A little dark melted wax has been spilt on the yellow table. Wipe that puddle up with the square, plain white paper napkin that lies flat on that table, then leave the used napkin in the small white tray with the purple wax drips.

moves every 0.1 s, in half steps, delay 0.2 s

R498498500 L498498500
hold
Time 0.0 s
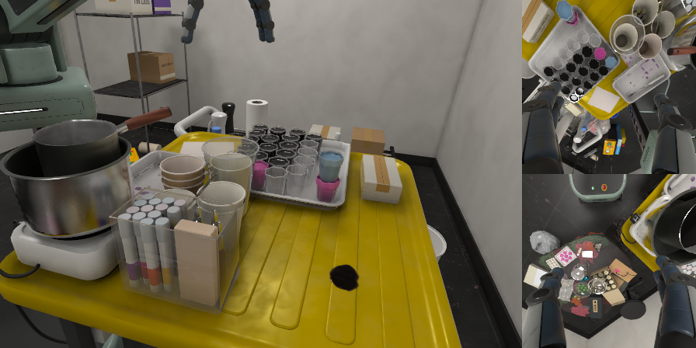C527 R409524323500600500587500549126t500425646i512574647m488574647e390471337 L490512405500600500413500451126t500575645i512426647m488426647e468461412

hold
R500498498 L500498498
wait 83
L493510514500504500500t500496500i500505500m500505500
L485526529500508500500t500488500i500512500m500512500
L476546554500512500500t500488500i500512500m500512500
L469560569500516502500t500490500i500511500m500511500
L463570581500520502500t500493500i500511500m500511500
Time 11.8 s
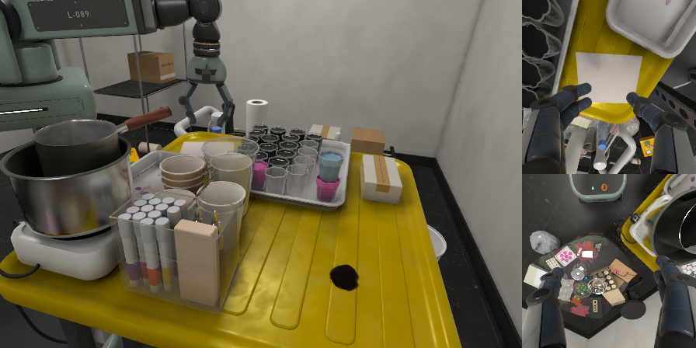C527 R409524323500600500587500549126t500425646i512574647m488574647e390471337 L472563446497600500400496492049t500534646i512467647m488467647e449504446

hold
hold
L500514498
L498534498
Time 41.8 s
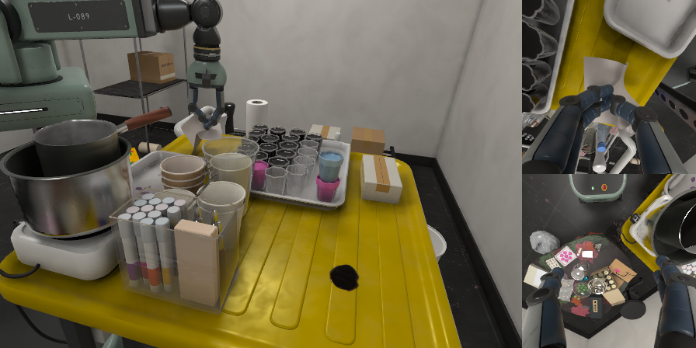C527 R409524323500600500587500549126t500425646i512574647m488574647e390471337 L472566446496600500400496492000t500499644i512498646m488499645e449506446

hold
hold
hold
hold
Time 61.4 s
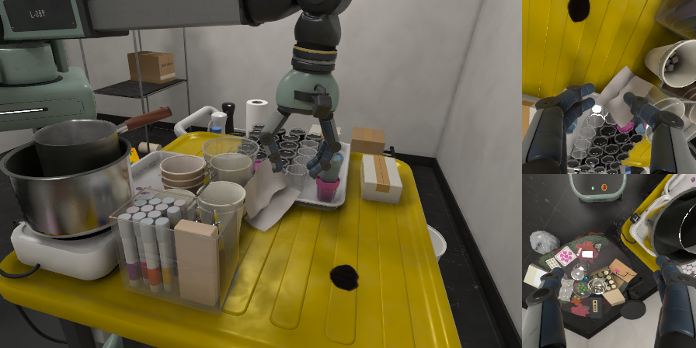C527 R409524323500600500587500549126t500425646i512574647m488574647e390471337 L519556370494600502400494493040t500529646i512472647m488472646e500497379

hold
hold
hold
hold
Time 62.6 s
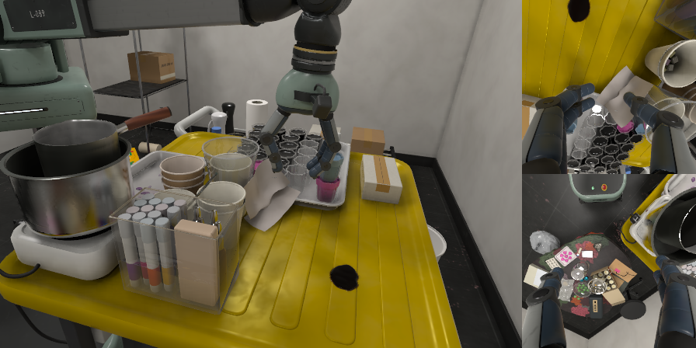C527 R409524323500600500587500549126t500425646i512574647m488574647e390471337 L519556370494600502400494493040t500529646i512472647m488472646e500497379

hold
hold
hold
hold
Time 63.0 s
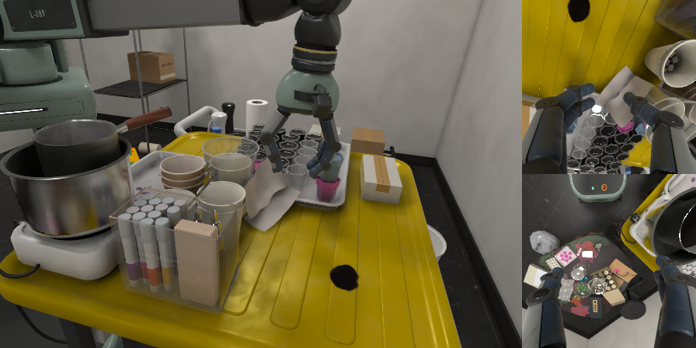C527 R409524323500600500587500549126t500425646i512574647m488574647e390471337 L519556370494600502400494493040t500529646i512472647m488472646e500497379

hold
hold
hold
hold
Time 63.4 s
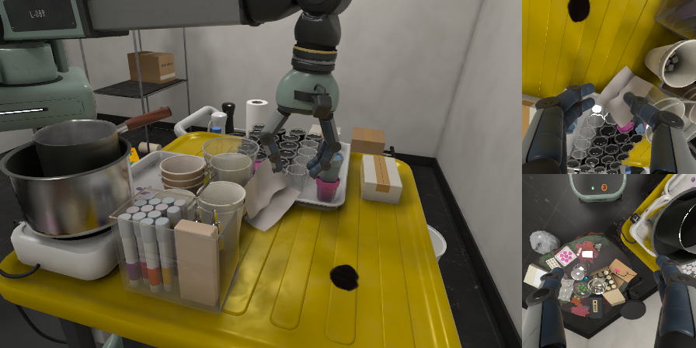C527 R409524323500600500587500549126t500425646i512574647m488574647e390471337 L519556370494600502400494493040t500529646i512472647m488472646e500497379

hold
hold
hold
hold
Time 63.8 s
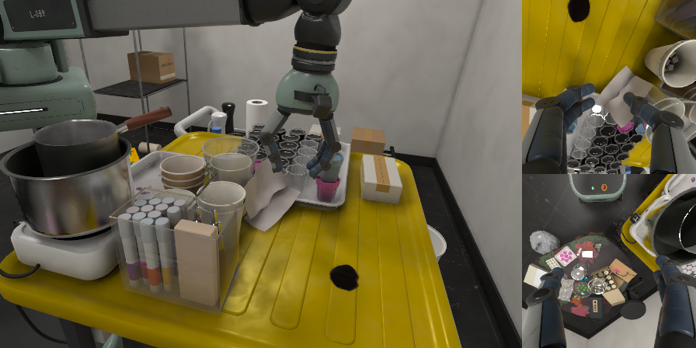C527 R409524323500600500587500549126t500425646i512574647m488574647e390471337 L519556370494600502400494493040t500529646i512472647m488472646e500497379

hold
hold
hold
hold
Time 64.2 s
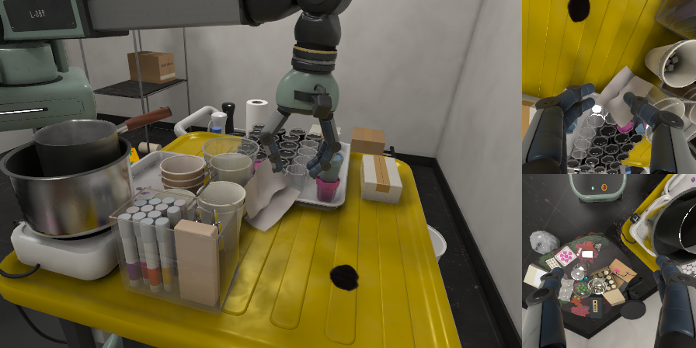C527 R409524323500600500587500549126t500425646i512574647m488574647e390471337 L519556370494600502400494493040t500529646i512472647m488472646e500497379

hold
hold
hold
hold
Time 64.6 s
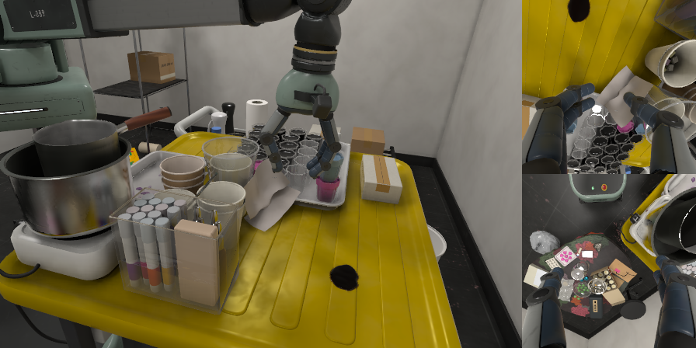C527 R409524323500600500587500549126t500425646i512574647m488574647e390471337 L519556370494600502400494493040t500529646i512472647m488472646e500497379

hold
hold
hold
hold
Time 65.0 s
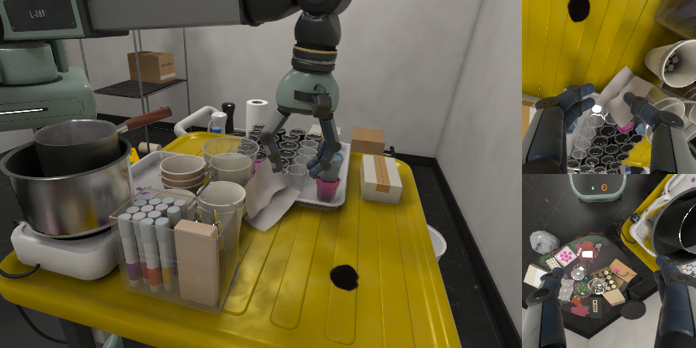C527 R409524323500600500587500549126t500425646i512574647m488574647e390471337 L519556370494600502400494493040t500529646i512472647m488472646e500497379

hold
hold
hold
hold
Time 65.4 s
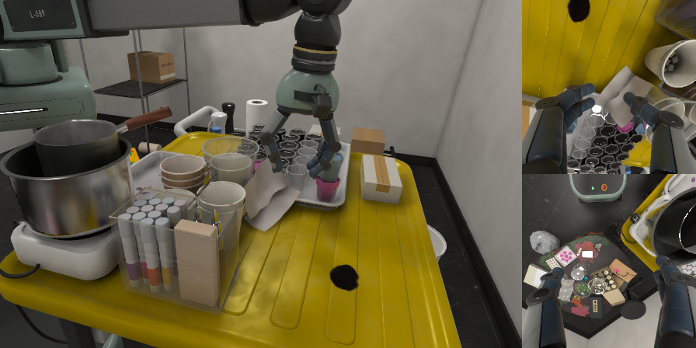C527 R409524323500600500587500549126t500425646i512574647m488574647e390471337 L519556370494600502400494493040t500529646i512472647m488472646e500497379

hold
hold
hold
hold
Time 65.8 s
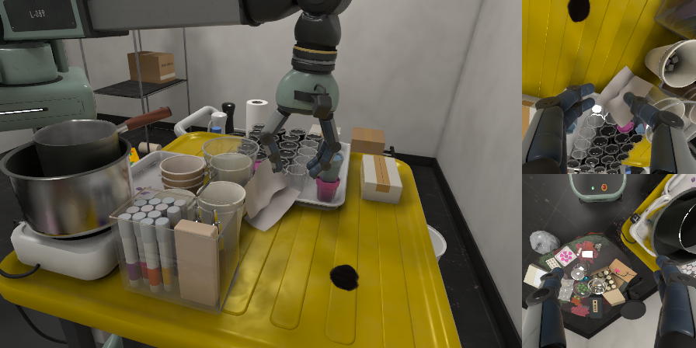C527 R409524323500600500587500549126t500425646i512574647m488574647e390471337 L519556370494600502400494493040t500529646i512472647m488472646e500497379

hold
hold
hold
hold
